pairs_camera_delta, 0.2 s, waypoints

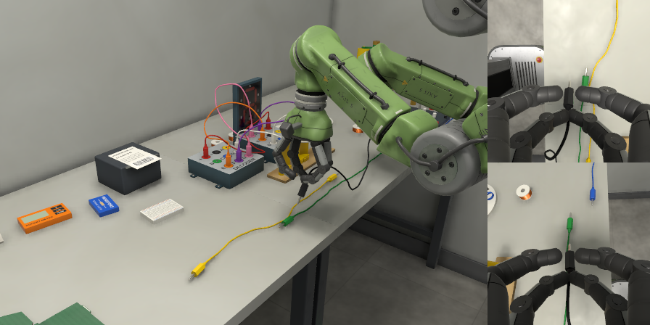R 358 -93 1212, 27 46 85, 81 37 -45, 12, tips 18 -14 131, 18 14 130, -18 7 144, -18 -7 144. L 118 33 930, -4 92 38, -78 -27 56, 12, tips 18 14 131, 18 -14 130, -18 -6 143, -18 6 144. Base. Camera 560, 0 -90 -43

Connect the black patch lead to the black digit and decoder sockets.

R: position x=-20 y=-39 z=+4 rotation rx=-4.7 ry=-2.4 rz=+5.9 thumb thumb_x=+0 thumb_y=+0 thumb_z=-1 index index_x=+0 index_y=+0 index_z=+0 middle middle_x=+0 middle_y=-11 middle_z=-6 ring ring_x=+0 ring_y=+10 ring_z=-5 | L: position x=-16 y=-6 z=+7 rotation rx=+3.8 ry=-5.5 rz=-5.2 grip=+1 thumb thumb_x=+0 thumb_y=+1 thumb_z=-1 index index_x=+0 index_y=+0 index_z=+0 middle middle_x=+0 middle_y=+6 middle_z=-2 ring ring_x=+0 ring_y=-11 ring_z=-6 | base forward=+0 left=+0 turn_left=+0.0
